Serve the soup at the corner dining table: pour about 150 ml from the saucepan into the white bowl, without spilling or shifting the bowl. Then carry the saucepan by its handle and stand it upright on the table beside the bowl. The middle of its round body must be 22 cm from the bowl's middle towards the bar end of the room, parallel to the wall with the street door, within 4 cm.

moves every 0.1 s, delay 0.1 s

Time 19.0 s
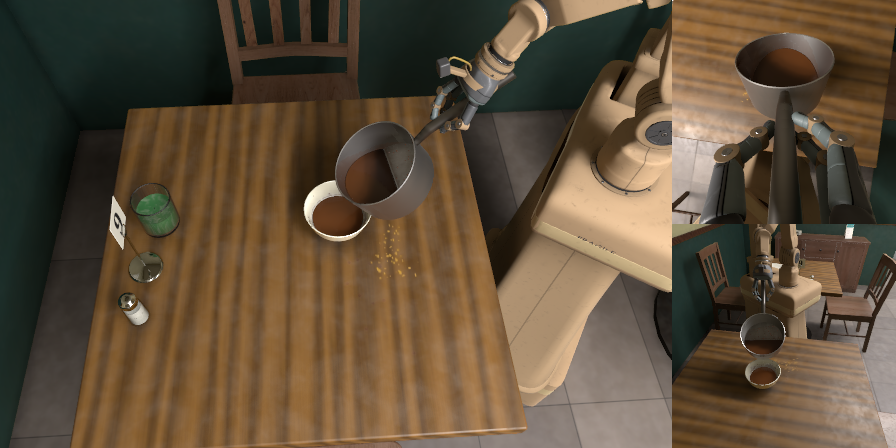C559 R550688417454588488476500597008t500487622i510514623m490505623e621613408

R501499498500498502500
R501499497500496502500
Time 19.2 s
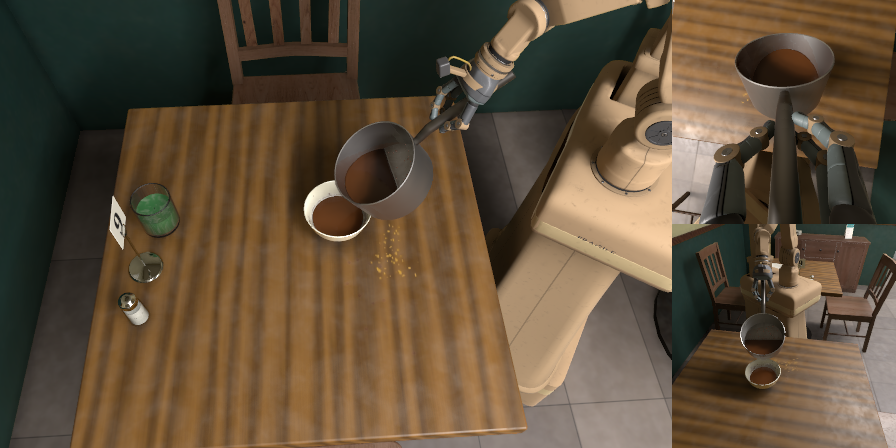C559 R550688416454588488475501597008t500487622i510514623m490505623e621613408

R501499496500495502500
R502498493500493502500
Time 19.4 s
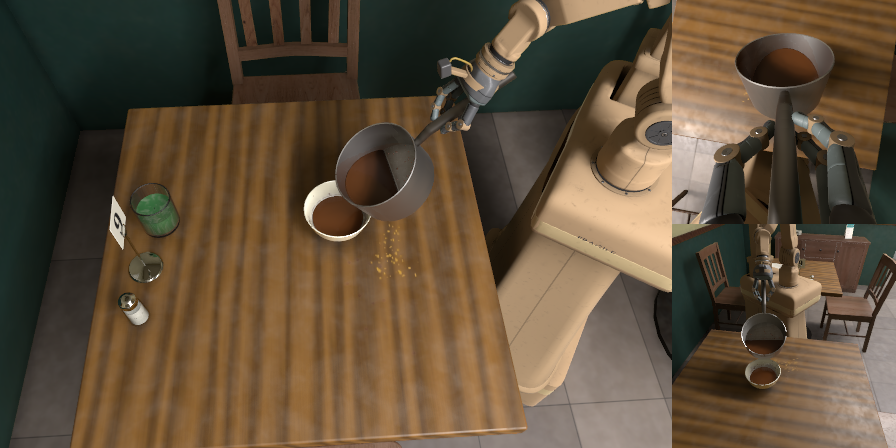C559 R550688416454588486472500596008t500487622i510514623m490505623e621613408

R504496487499491503500
R505497479499490504500
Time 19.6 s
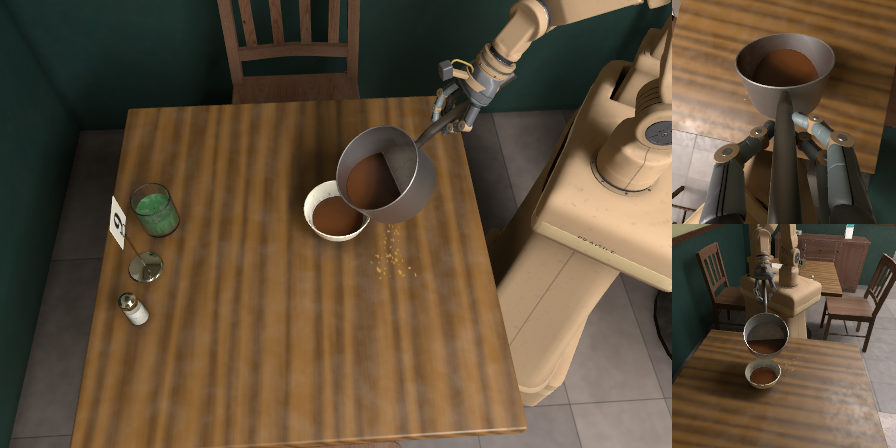C559 R551688415455588485468500595008t500487622i510514623m490505623e621613408

R506498469499489505500
R505501467498488504500
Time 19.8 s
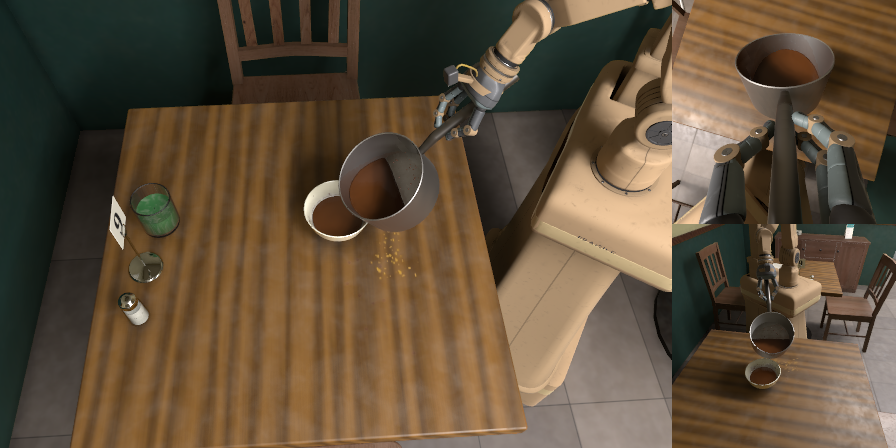C559 R552687409454587480459499591008t500487622i510514623m490505623e624613407

R502506474498487503500m500488495
R498511482499486502500
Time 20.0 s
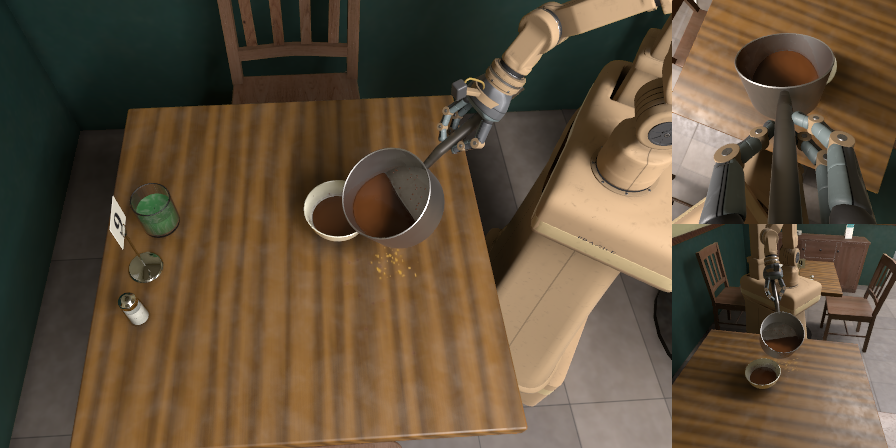C559 R553688402455586475451499587008t500487622i510514623m490505623e623613406

R495513489498486502500
R493513492497486502500
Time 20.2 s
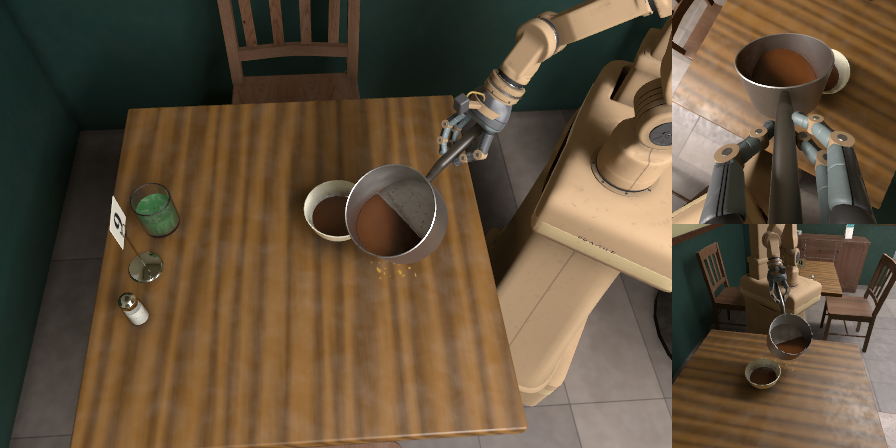C559 R553690399457586472444499583008t500487622i510514623m490505623e622613406

R492513494497486503500
R491513496496486504500
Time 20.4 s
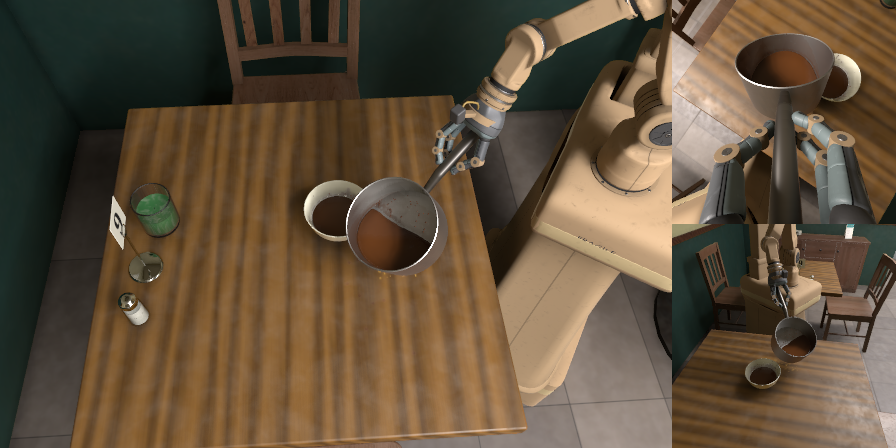C559 R552693397460585466435500576008t500487622i510514623m490505623e617614407

R489513497495487505500
R487514496494489506500
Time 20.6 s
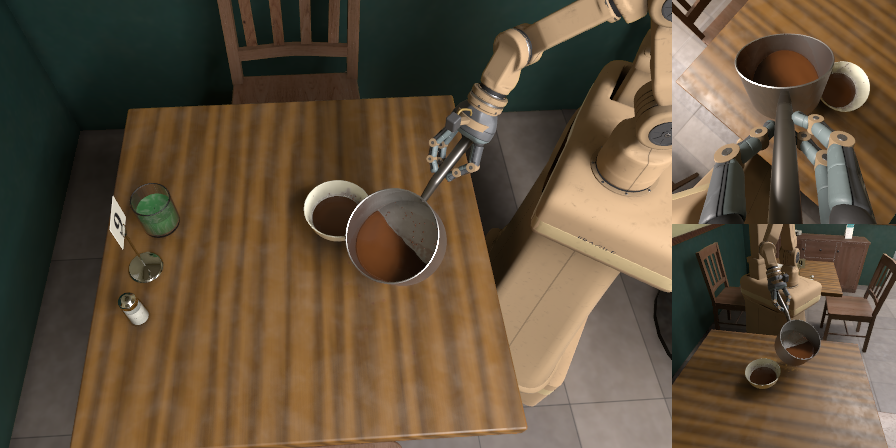C559 R549697395463583459426501567008t500487622i510514623m490505623e609618410

R486515496493490508500
R484516495492492509500
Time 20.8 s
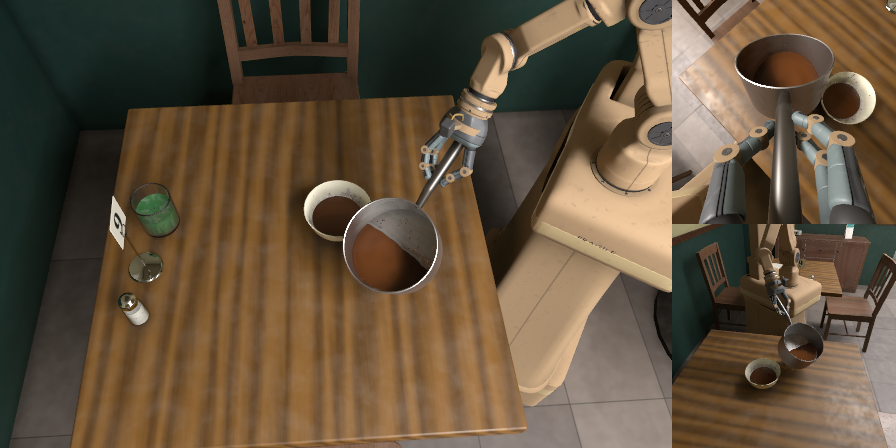C559 R546700394464580452421500561008t500487622i510514623m490505623e604621412

R480518494490494509500
R478521491489497509500
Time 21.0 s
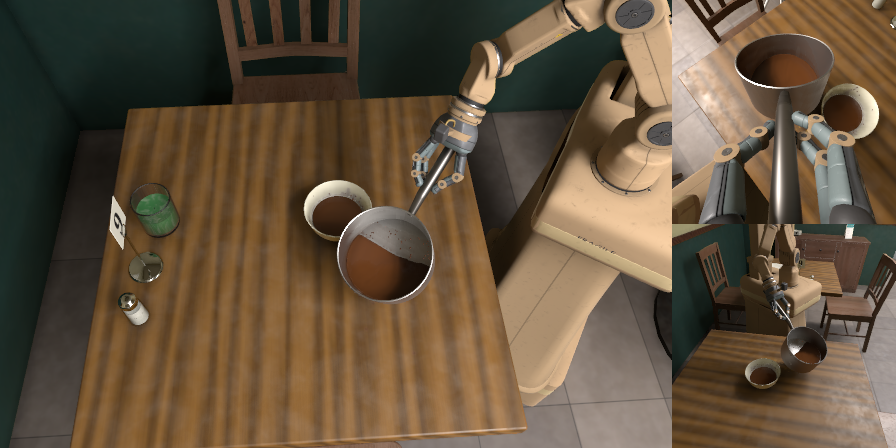C559 R543703393463577448418499557008t500487622i510514623m490505623e601623413

R476526488488500508500
R477530485488501508500
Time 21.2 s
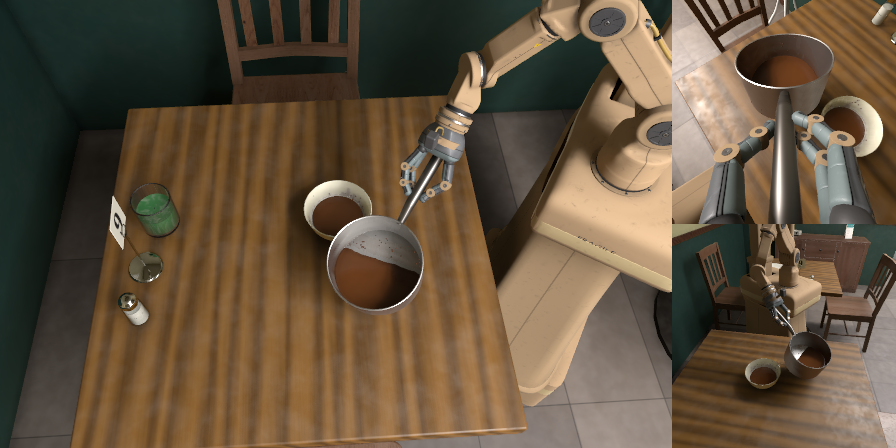C559 R537709390460569440416499555008t500487622i510514623m490505623e592632416

R480533484489500508500
R485532486490499508500
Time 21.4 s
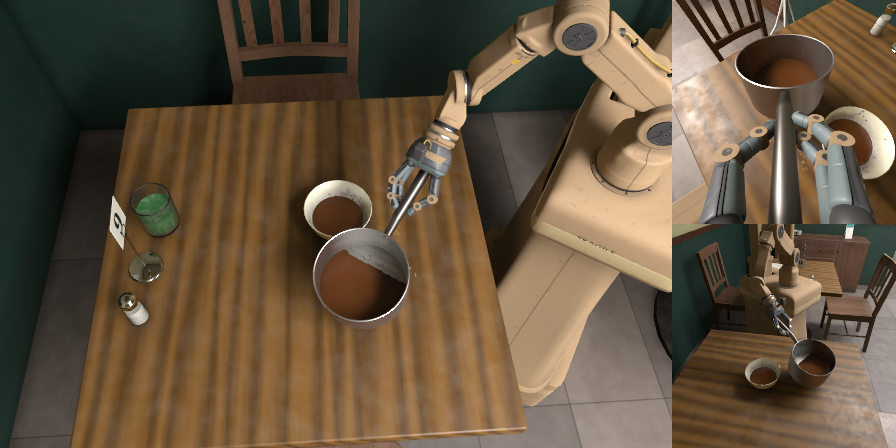C559 R533714388457564436416499555008t500487622i510514623m490505623e589636416

R490528490490498508500
R495524494491499507500
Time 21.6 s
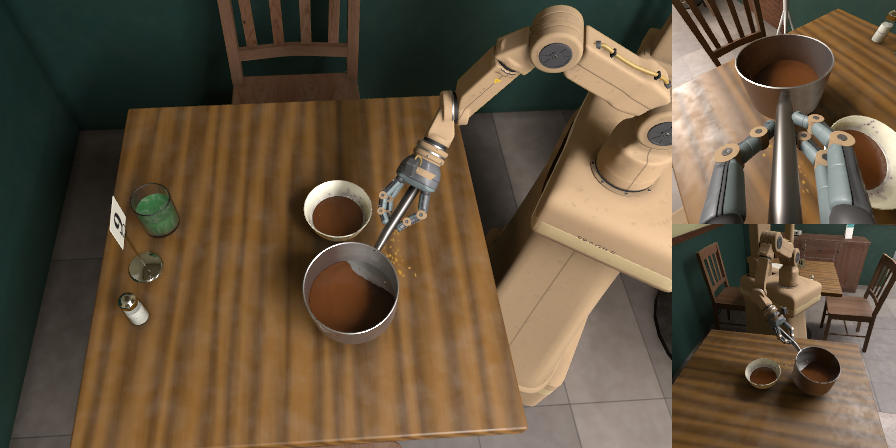C559 R529722384455557431416499554008t500487622i510514623m490505623e584645416

R497520495492501505500
R499517496494502503500
